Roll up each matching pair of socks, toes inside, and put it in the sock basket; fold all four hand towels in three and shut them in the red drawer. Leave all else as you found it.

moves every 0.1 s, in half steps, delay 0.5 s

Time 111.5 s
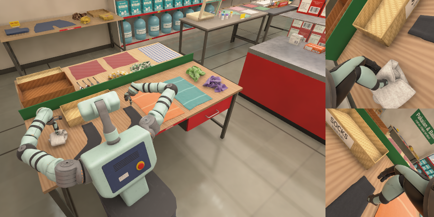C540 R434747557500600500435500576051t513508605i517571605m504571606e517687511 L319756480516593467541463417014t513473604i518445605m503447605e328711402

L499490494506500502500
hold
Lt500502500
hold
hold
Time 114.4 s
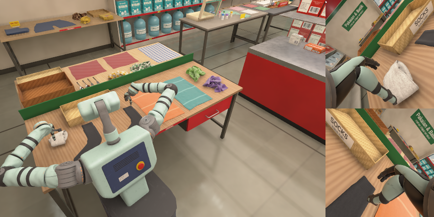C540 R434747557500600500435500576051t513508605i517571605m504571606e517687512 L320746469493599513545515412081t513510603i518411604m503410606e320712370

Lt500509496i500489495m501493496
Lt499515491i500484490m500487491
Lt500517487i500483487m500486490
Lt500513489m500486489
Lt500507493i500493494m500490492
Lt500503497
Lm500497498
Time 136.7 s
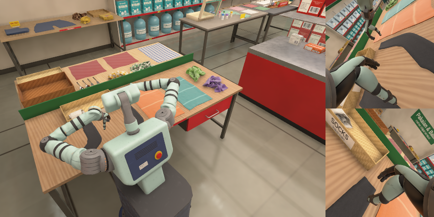C540 R433747557500600500435500576051t513508605i517571605m504571606e522689534 L406743491500600500490500400081t513510603i518411604m503410605e350711417

R481498485 B499489500
R484498484 B499490500
R487496487 B499491500
R488496489 B499493500
R490496490 B500494500
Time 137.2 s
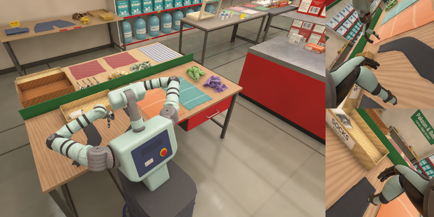C540 R432747557500600500435500576051t513508605i517571605m504571606e522690540 L412743496500600500491500400081t513510603i518411604m503410605e356711422

R491496492 B500495500
R494496494 B500496500
R498496496
hold
hold
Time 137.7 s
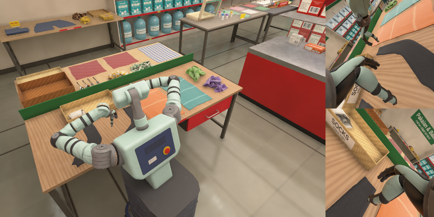C540 R433747557500600500435500576051t513508605i517571605m504571606e522690543 L416743499500600500491500400081t513510603i518411604m503410605e360711425

hold
hold
Ri500499500m500499500 L502498497t500499501i500501501
R500496500t500505500i500495500m500495500 L512498493500502500500t500489501i500511501m500506500
R499498502 L522500486500504500500t500484501i500516501m500512500
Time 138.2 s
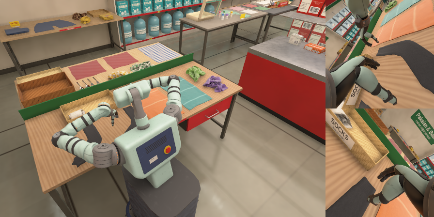C540 R432747557500600500435500576051t513508605i517571605m504571606e522690544 L417743500500600500491500400081t513510603i518411604m503410605e362711426

R499500504500502500500i500495500m500495500 L533504479500506500500t500488501m500512500
R498502506t500503500i500498500m500498500 L542506478500508500500t500492500i500511500m500512500
R498506506500502500500t501511498i500493499m500496499 L547512474500510500500i500507500m500512500
R498510506502504501500t500501500i500498500m500499500 L546518471500512500500t500499498i500506500m500512500
R498512506502504501500i501500500 L542520473500512500500t500494499i500505500m500505500
R498516506 L537524474500510500500t500496500i500504500m500505500
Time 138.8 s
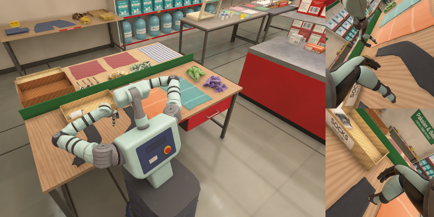C540 R432747557500600500435500576044t513511605i517567605m504567606e522690544 L420743498500600500489500401073t512504604i518421605m503416605e362712426

R499520504500502500500i500502500 L531528475500510500500t501492500i500505500
R499522502500504500500 L527530477500512500500t500499500i500501500
R497524501 L521532480500512500500t500496500
R499526502 L515534481501510498500t500490499i500506499m500504499
R499532502 L511536483501510498500t500498500i500499500m500500499
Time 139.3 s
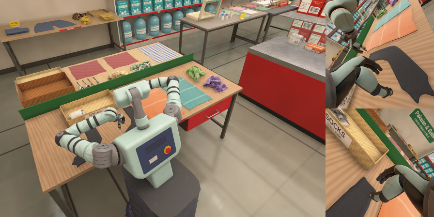C540 R431750560500600500437500578035t513516604i517563605m504564605e520692545 L431748492500600500480500402049t512494605i518433605m503433605e364714430

R498536499 L507536486500508500500t500499500i500499500m500499500
R499532497 L505530489500506500500t500503500
R501522498 L503522492500506500500
R501510498 L501510496
R501500498
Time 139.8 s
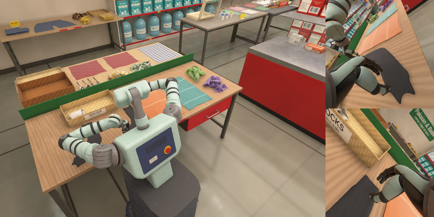C540 R431757561500600500439500579038t513514605i518565605m504564606e519696545 L438757487500600500470500405038t513487604i518437605m504436605e366723429

L501498498
hold
hold
R499502497 L501502498
R499508497 L501508498
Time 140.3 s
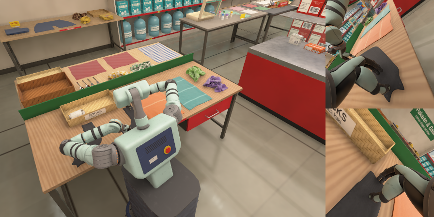C540 R431765561500600500439500579038t513514605i518565605m504564606e518700546 L439765484500600500464500407038t513486604i518436605m503435605e366729426

R501510498 L499512497
R501506498 L499512497
L501506498
L501504498
R501500498
R501502498
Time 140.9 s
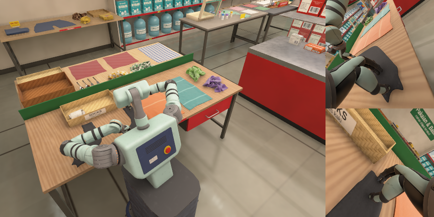C540 R431767561500600500439500579038t513514605i518565605m504564606e517700546 L439767484500600500464500407038t513486604i518436605m503435605e367730426

R501502498
R501502498 Li500499501
Rm499500500
hold
Rm499501500 Lt500499501i501498500
